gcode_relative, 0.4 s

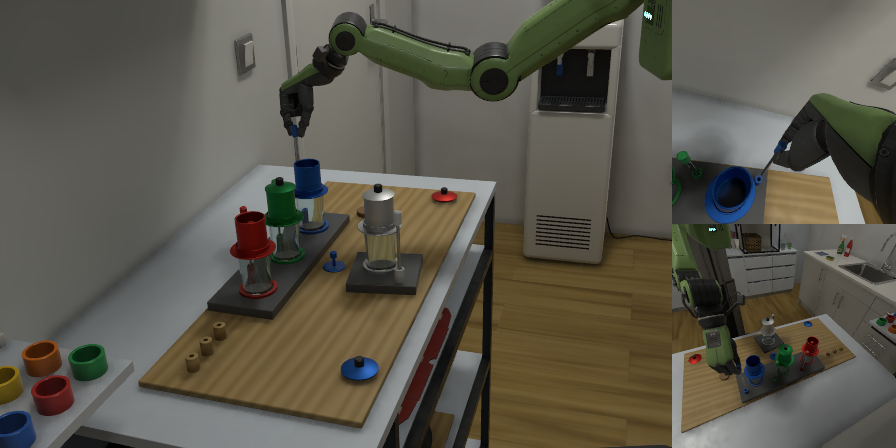R 713 -296 221, 12 17 -98, 80 -59 -1, 1, tips 15 36 125, 16 59 126, 6 44 68, -10 41 61. Base. Camera 602 1210 709, 3 -91 -42, -100 0 -6

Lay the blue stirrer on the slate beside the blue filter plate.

G91 G1 X-1.1 Y-1.4 Z-22.3 A0.0 B0.0 C0.0 S0.0
